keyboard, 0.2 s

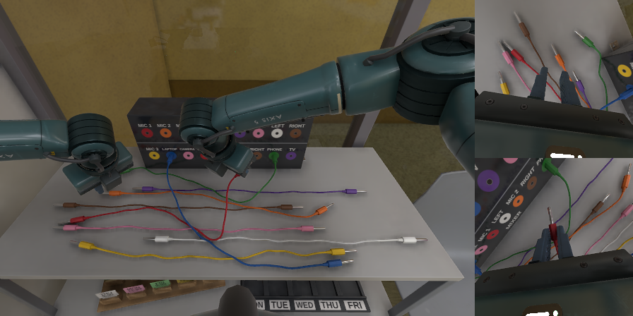R 6 377 388, 31 87 38, 79 -1 -61, 13. L -305 398 360, -36 88 32, 66 0 75, 23. Base. Head 0 41. Camera 1283, 0 66 75, 100 0 0

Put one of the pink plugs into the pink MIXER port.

R> a34 f3 w9 q8 x13 L> a21 f5 s17 q8
